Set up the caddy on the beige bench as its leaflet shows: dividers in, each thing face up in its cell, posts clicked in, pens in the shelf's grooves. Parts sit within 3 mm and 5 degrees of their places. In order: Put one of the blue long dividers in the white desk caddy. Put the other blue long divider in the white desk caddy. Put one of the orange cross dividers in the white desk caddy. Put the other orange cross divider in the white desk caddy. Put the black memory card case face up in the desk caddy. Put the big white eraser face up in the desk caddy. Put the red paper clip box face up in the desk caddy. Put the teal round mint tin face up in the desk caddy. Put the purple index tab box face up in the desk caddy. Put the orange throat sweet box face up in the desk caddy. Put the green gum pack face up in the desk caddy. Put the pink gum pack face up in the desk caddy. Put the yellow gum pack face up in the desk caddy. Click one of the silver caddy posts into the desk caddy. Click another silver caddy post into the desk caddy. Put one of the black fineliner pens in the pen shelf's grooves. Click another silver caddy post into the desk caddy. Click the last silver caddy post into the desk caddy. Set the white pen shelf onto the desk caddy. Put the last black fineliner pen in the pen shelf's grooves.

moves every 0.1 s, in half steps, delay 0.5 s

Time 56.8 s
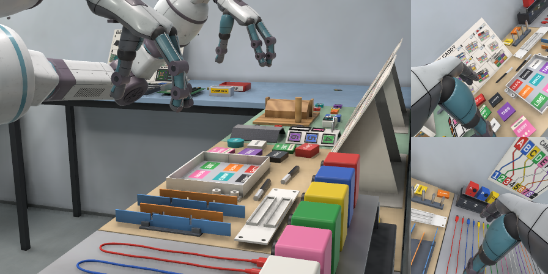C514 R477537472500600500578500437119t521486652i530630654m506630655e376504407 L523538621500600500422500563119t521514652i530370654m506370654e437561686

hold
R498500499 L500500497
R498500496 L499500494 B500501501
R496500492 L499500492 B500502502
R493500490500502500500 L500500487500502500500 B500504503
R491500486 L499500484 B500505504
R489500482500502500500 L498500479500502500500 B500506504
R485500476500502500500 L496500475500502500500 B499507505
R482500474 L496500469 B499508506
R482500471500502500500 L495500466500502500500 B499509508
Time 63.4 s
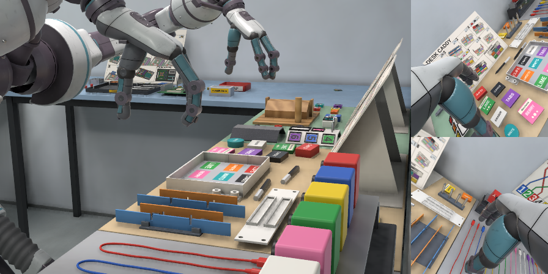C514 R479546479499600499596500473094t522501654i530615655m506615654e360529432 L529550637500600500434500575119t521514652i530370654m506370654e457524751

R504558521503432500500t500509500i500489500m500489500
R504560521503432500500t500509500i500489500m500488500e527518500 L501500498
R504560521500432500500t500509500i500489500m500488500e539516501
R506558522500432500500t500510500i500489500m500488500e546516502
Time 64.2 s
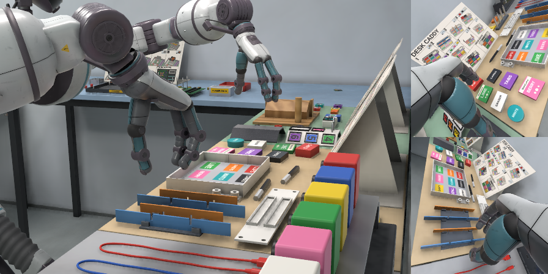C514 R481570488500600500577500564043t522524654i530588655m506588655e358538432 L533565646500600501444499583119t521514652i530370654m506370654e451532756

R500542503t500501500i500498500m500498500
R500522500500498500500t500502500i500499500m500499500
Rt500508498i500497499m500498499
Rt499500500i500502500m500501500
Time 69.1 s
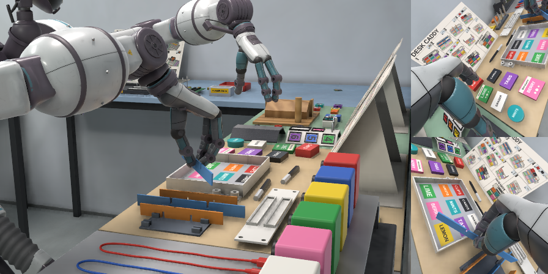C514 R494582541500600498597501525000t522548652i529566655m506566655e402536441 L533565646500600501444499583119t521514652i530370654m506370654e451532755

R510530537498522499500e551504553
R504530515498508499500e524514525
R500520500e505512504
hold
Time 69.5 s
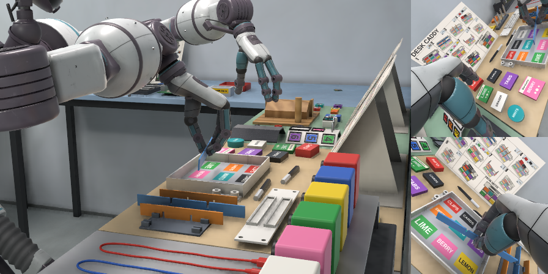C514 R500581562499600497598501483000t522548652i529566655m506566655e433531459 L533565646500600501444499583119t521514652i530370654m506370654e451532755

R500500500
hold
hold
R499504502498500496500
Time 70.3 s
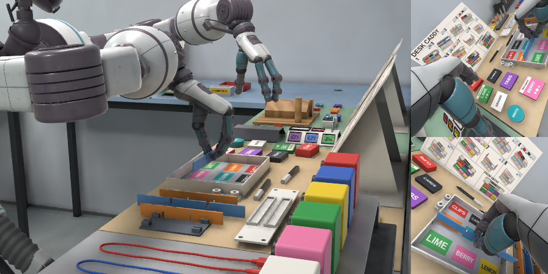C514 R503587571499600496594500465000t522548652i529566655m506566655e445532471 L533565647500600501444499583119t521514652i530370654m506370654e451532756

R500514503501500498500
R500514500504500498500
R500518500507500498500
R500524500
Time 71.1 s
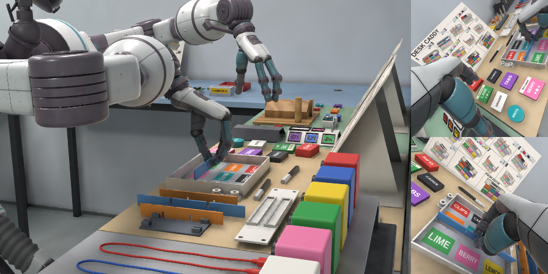C514 R503591572505600494594493467000t521548652i529566655m506566655e446535472 L533565646500600501444499583119t521514652i530370654m506370654e451532755

hold
hold
Rt501508498i500494498m500497499
Rt500502500i500499500m500499500
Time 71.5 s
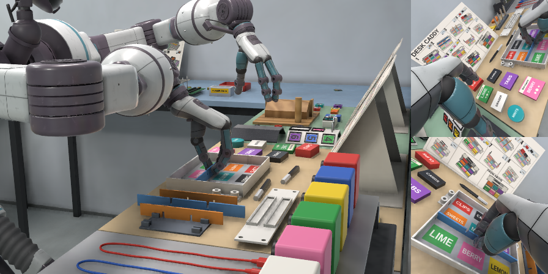C514 R503596572506600496594493467000t521548652i529566655m506566655e445538470 L533565647500600501444499583119t521514652i530370654m506370654e451532756

R500502500t500499500i500501500m500501500
hold
Rt500499499i500501499m500501499
Rt500499500i500501500m500501500
Rt500496500i500504500m500504500
Rt500492500i500509500m500509500
Ri500507500m500508500
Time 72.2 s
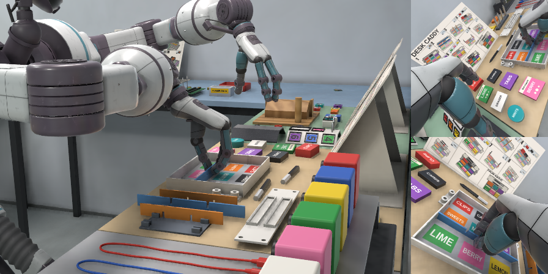C514 R503596572506600496594493467000t521547653i529567655m506567655e445538470 L533565646500600501444499583119t521514652i530370654m506370654e451532756

Rt500496501
R500494500t500500501
R500480500
R500462497500498500500
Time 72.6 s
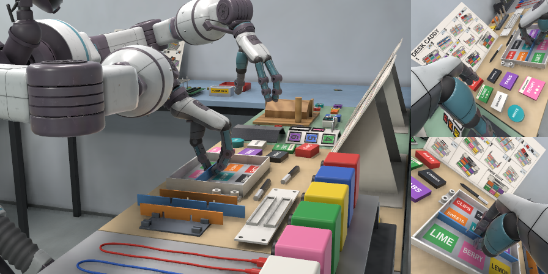C514 R503596572506600496594493467003t521545653i529569655m506569655e445538470 L533565647500600501444499583119t521514652i530370654m506370654e451532756

R496440485500488500500e473466472
R493432465502474501500e444460448
R486450435502454501500
R480480413500438503500
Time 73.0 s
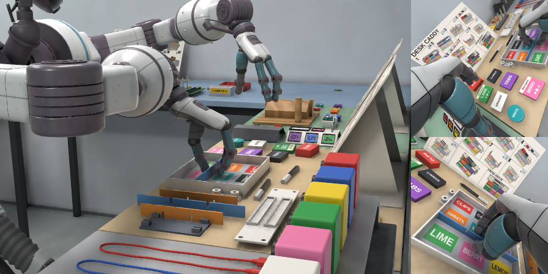C514 R503596572506600496594493467017t521538653i529576655m506577655e445538470 L533565646500600501444499583119t521514652i530370654m506370654e451532756

R477498400502428504500
R479500402502428504500e346520402
R482500407503430502500e361500429
R482498414502434504500e382494447
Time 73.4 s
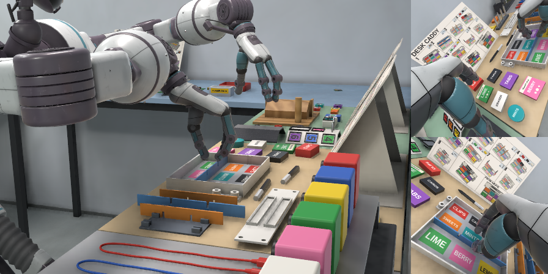C514 R502585569506600497597494475016t521540653i529576655m506577655e440532466 L534565647500600501444499583119t521514652i530370654m506370654e451532756

R483498415502438504500
R484502418502440504500
R485502416502438501500
R484500418500438503500e456538485
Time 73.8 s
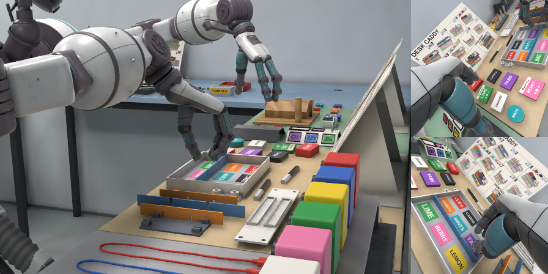C514 R498583551504600499598496521016t521540653i529576655m506577655e412534446 L533565646500600501444499583119t521514652i530370654m506370654e451532756

R483502420499438504500e474552491
R483514425499442504500e490546497
R488526436499452504500
R493536462498472503500
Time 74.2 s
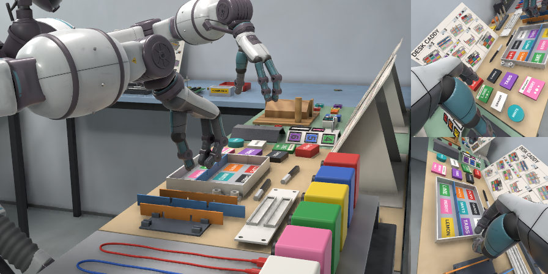C514 R494583535502600500579498561016t521540653i529576655m506577655e392535437 L533565647500600501444499583119t521514652i530370654m506370654e451532756

R496534485498488503500
R500522497
R500508500
hold
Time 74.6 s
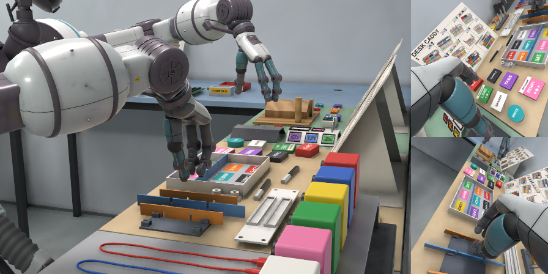C514 R490583520502600501547499588016t521540653i529576655m506577655e386543435 L533565647500600501444499583119t521514652i530370654m506370654e451532756

hold
R501508498
R502518497
R502526497
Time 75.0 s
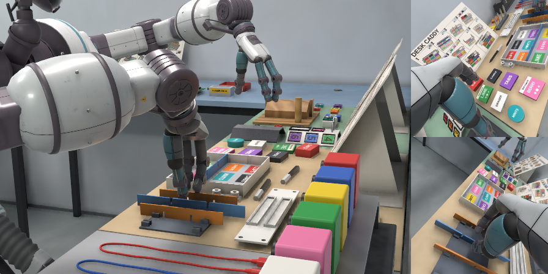C514 R489589514500600500535500594016t521540653i529576655m506577655e385547435 L533565646500600501444499583119t521514652i530370654m506370654e451532756

R501528498
R500524500
R500518500
hold
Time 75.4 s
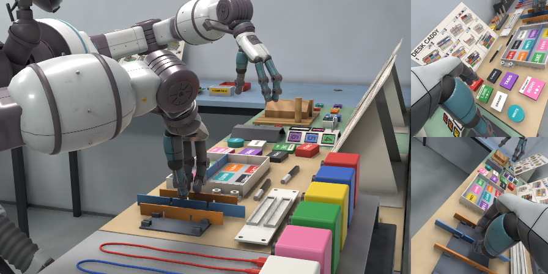C514 R489590515500600500535500594016t521540653i529576655m506577655e386547435 L533565646500600501444499583119t521514652i530370654m506370654e451532756

hold
hold
Rt500503500i500498500m500498500
Rt500506500i500495500m500495500
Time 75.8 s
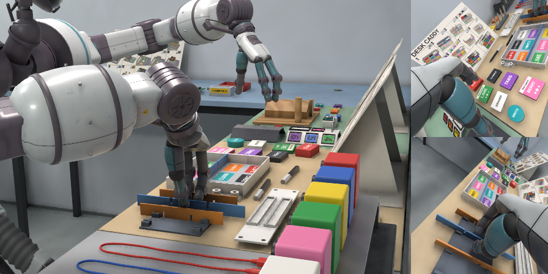C514 R489595514500600500535500594016t521540653i529576655m506577655e385549436 L533565646500600501444499583119t521514652i530370654m506370654e451532756

Ri500495500m500495500
Rt500505500i500494500m500494500
Rt500505500i500494500m500494500
Rt500505500i500494500m500494500
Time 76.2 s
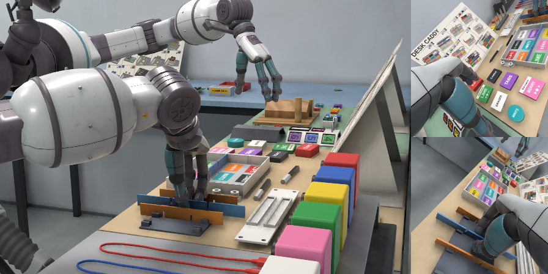C514 R489596514500600500535500594016t521540653i529576655m506577655e385549436 L533565647500600501444499583119t521514652i530370654m506370654e451532756

Rt500505500i500495500m500495500
R500490500t501505498i500496498m500498498
R498478499t501510496i500493497m500497497
R498462499t502515494i500491496m500496497
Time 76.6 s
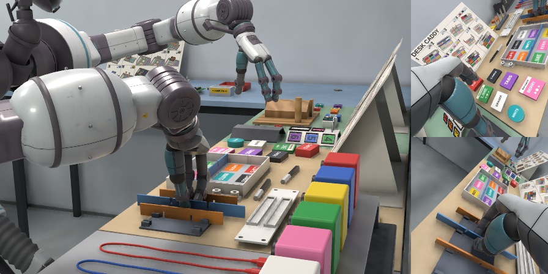C514 R489596514500600500535500594006t521545653i529571655m506572655e385549436 L533565647500600501444499583119t521514652i530370654m506370654e451532756

R500454503500502500500i500491496e501478498
R512452521501516498500i500490496m500495498e507474500
R523456542500536500500e513472502
R532470564498554499500e525474506
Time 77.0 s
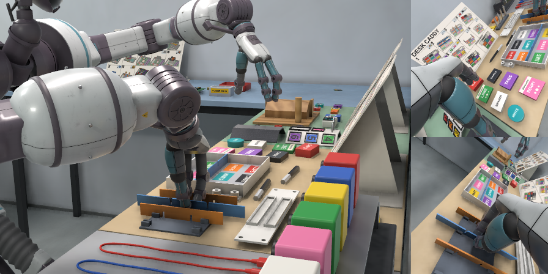C514 R489595514500600500535500594000t521547654i530567656m506568656e385549436 L533565647500600501444499583119t521514652i530370654m506370654e451532756

R537484577498564499500e536474509
R539494581500568497500e546474515
R540492580500568497500 Le500506503
R539494579498566496500
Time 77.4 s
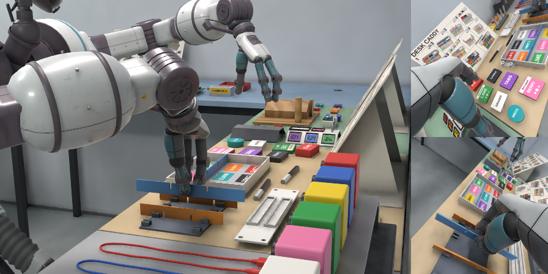C514 R490587515500600500539500592000t521549653i530567655m506568655e386546435 L533565646500600501444499583119t521514652i530370654m506370654e451532756

R537496580498568496500
R541492583498568496500
R541494585497570498500e621472568
R542494584497570498500e628468583
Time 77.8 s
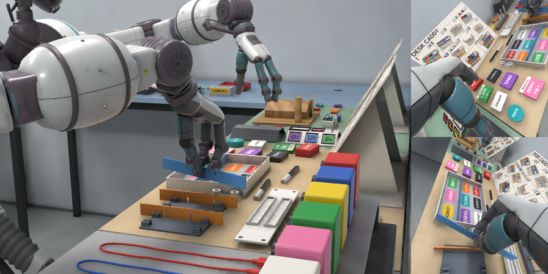C514 R497583529499600499573501568000t522549653i531567655m506568654e394540438 L533565647500600501444499583119t521514652i530370654m506370654e451532756

R542494584497570498500e628468596
R538504576496564499500e617478597
R531514566496554499500e601486595
R521526543496536499500
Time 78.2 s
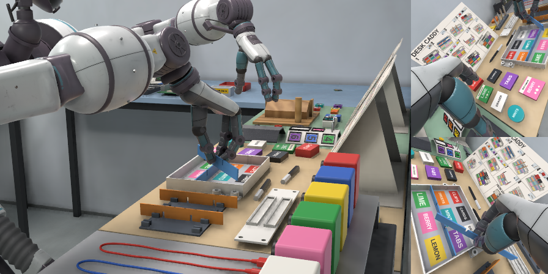C514 R505582545499600498596501528000t522549653i531567655m506568654e411536445 L533565646500600501444499583119t521514652i530370654m506370654e452533755

R510534520
R503526502498506499500
hold
R500500500
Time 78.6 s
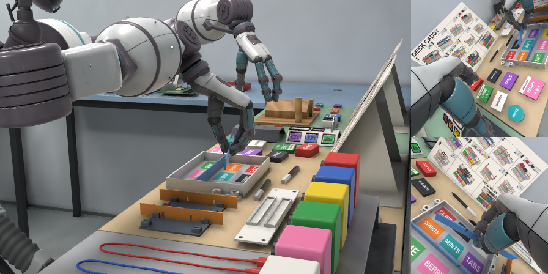C514 R513581561499600498598501481000t522549653i531567655m506568654e436531462 L533565647500600501444499583119t521514652i530370654m506370654e451533755

hold
hold
R499506502496500495500
R496512505496500489500
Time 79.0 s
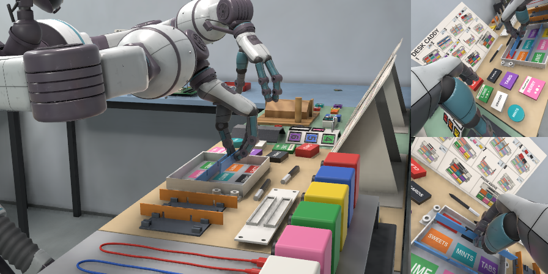C514 R516587566498600496594500465000t522549653i531567655m506568654e445532471 L533565647500600501444499583119t521514652i530370654m506370654e451533755

R496516505
R498516503
R502514501501502498500
R502514501504500498500
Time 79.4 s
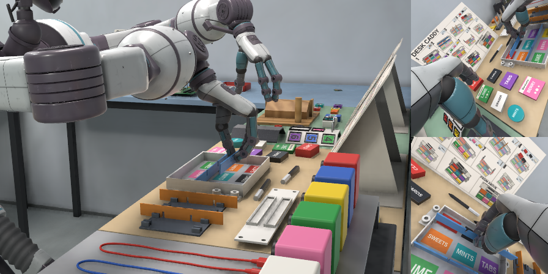C514 R516587566499600496594500465000t522549653i531567655m506568654e445532471 L533565647500600501444499583119t521514652i530370654m506370654e451533756

R500516500504500498500
R498520499504500498500e495512494
R500526500504500498500e495512494
R500526500
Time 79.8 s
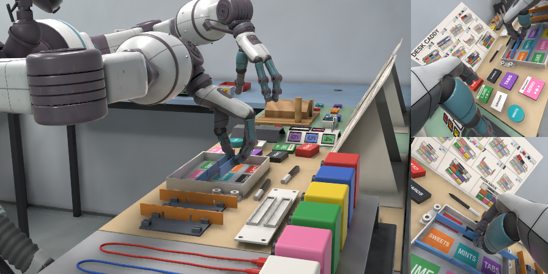C514 R516589567503600494593495465000t522549653i531567655m506568654e445534471 L533565647500600501444499583119t521514652i530370654m506370654e451533755

R500518500
hold
hold
Rt501510497i499492497m500496498
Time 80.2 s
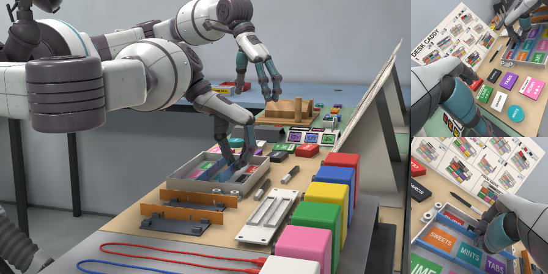C514 R516592567505600496593494464000t521549653i531567655m506568655e445536470 L533565646500600501444499583119t521514652i530370654m506370654e451533755

Rt500503499i500497499m500499499
Rt500499500i500501500m500501500
hold
Rt500499500i500501500m500501500
Ri500501500m500501500
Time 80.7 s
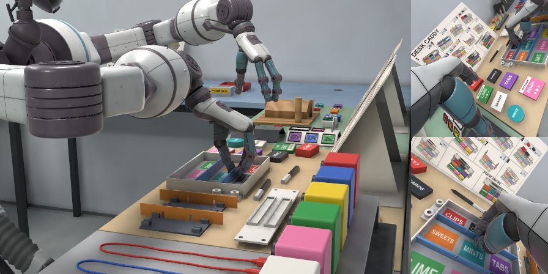C514 R516596567505600498593494464000t521549653i530567655m506568654e444538470 L533565646500600501444499583119t521514652i530370654m506370654e451533756

Rt500497500i500503500m500503500
Rt500493500i500508500m500507500
Rt500493500
hold
Ri499501500
hold
R500498500
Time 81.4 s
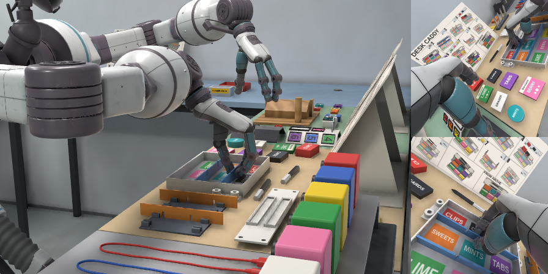C514 R516596567505600498593494464004t521546653i531570655m506571655e444538470 L533565647500600501444499583119t521514652i530370654m506370654e451533756

R500484500
R498466499500498500500
R494442491500490500500e482464484
R490432477499476502500
R481446456500456503500
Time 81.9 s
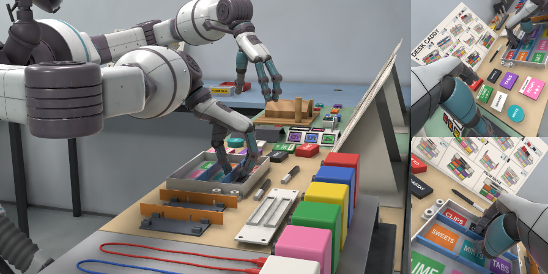C514 R516596567505600498593494464016t521540653i530576655m506576655e444538470 L533565646500600501444499583119t521514652i530370654m506370654e451533756

R471476438502438504500
R467494428503430502500e379516405
R467500428502428501500e377512414
R467500430500428503500
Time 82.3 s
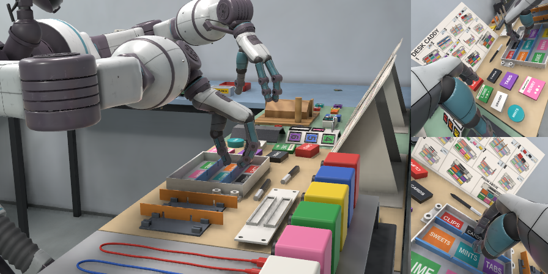C514 R515588566505600498595494469016t521540653i530576655m506576655e443535469 L534565647500600501444499583119t521514652i530370654m506370654e451533756

R467500433502428504500
R472498434502430504500
R472500434502432504500
R472502434500432503500
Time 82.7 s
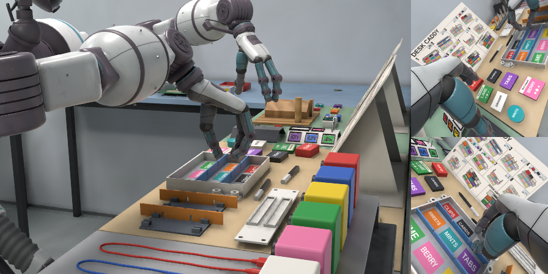C514 R509583554504600499599496510016t521540653i530576655m506576655e425533454 L533565646500600501444499583119t521514652i530370654m506370654e451533756

R471502436500432503500
R471508438499434504500e471516488
R473516442499440504500e486518495
R481528458499456504500e492520497
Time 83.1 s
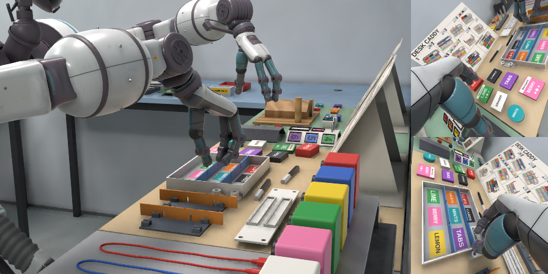C514 R503582541502600500583498556016t521540653i530576655m506576655e405536442 L533565647500600501444499583119t521514652i530370654m506370654e451533756

R491540478499476504500
R498532493
hold
hold
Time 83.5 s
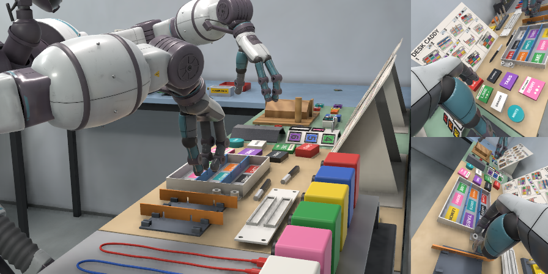C514 R497583529502600500549499587016t521540653i530576655m506576655e396540438 L533565646500600501444499583119t521514652i530370654m506370654e451533756

hold
hold
R501508498
R502518497
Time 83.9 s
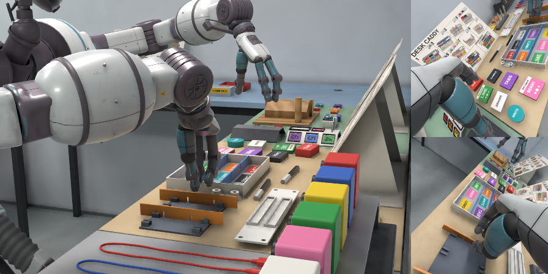C514 R495589524500600500535500594016t521540653i530576655m506576655e395544438 L533565646500600501444499583119t521514652i530370654m506370654e451533756

R501526498
R501528498
R500524500
R500518500
R500508500
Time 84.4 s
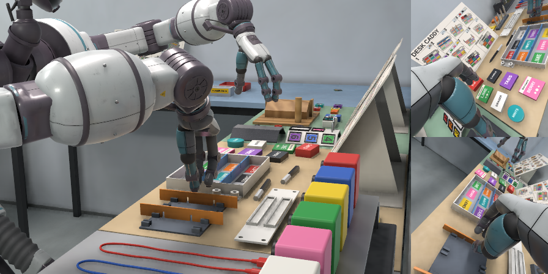C514 R495590524500600500535500594016t521540653i530576655m506576655e395544438 L533565646500600501444499583119t521514652i530370654m506370654e451533756

hold
R500500500
hold
hold
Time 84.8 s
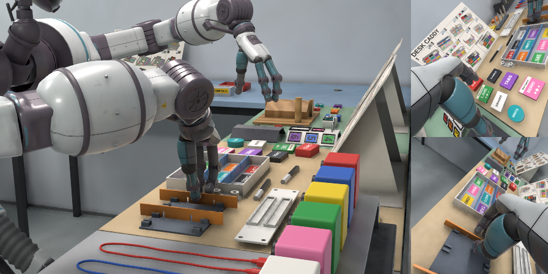C514 R495595524500600500535500594016t521540653i530576655m506576655e395547438 L533565646500600501444499583119t521514652i530370654m506370654e451533756

Rt500504500i500496500m500496500
Rt500505500i500495500m500495500
Ri500494500m500495500
Rt500504500i500494500m500495500
Rt500504500i500494500m500495500
Rt500504500i500494500m500495500
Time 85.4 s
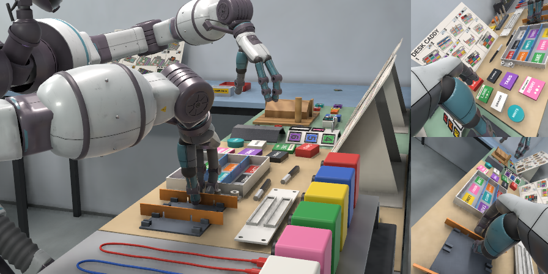C514 R495596524500600500535500594016t521540653i530576655m506576655e395547438 L533565646500600501444499583119t521514652i530370654m506370654e451533756

Rt500504500i500498500m500495500
Rt500503499i500496498m500499499
Rt501508497i500493497m500498498
Rt502513495i500490496m501496497
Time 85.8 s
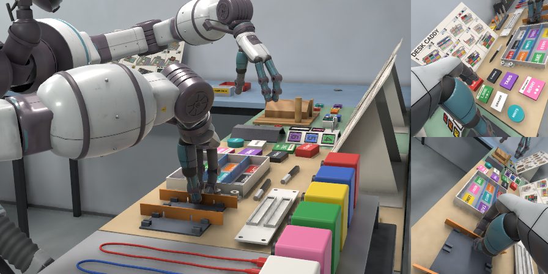C514 R495596524500600500535500594004t521545653i530569655m506570655e395547438 L533565646500600501444499583119t521514652i530370654m506370654e451533756

R500494500t502513495
R500484500i499489496m501495498
R498472499t501512496m500495498e497484498
R498464499e503480500
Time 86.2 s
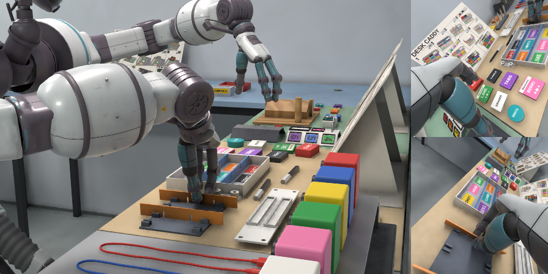C514 R495596524500600500535500594000t521546654i530567655m505568655e395547438 L533565647500600501444499583119t521514652i530370654m506370654e451533756

R504460515500500497500e512480504
R512462544e533484512
R521466573500500497500e556482522
R525476591498500496500e568484529
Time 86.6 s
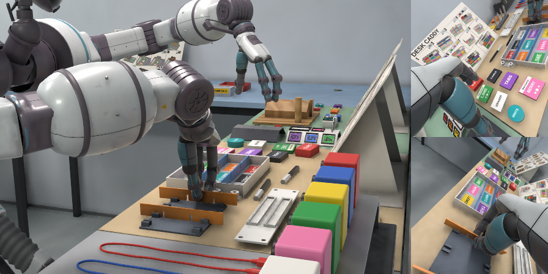C514 R495594524500600500535500594000t522548652i530566655m506567654e395547438 L533565647500600501444499583119t521514652i530370654m506370654e451533756

R527478600e574484535
R528478603498498496500e577480540
R525488594e571486538
R523504582499500494500e561492535
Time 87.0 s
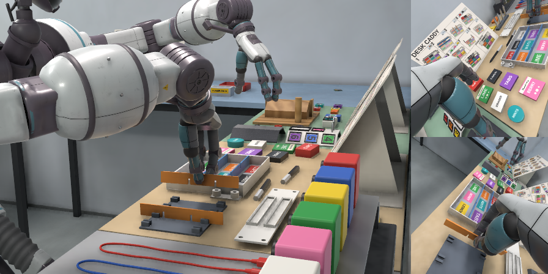C514 R496586529501600500535500594000t521548653i529566655m506567654e397543439 L533565646500600501444499583119t521514652i530370654m506370654e451533755

R519516559
R509524532
R500526507
hold
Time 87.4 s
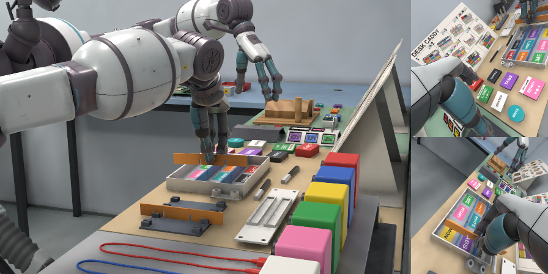C514 R502582549503600498535501594000t521548653i529566655m506567654e412539446 L533565646500600501444499583119t521514652i530370654m506370654e451532756

hold
hold
hold
R500506500506500499500
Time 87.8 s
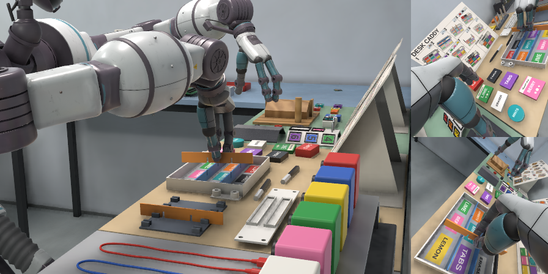C514 R505585560505600497535501594000t521548653i529566655m506567654e422539451 L533565647500600501444499583119t521514652i530370654m506370654e451533756

R500510500511502498500
R500514500511502498500
R500512500
R499512502503500500500
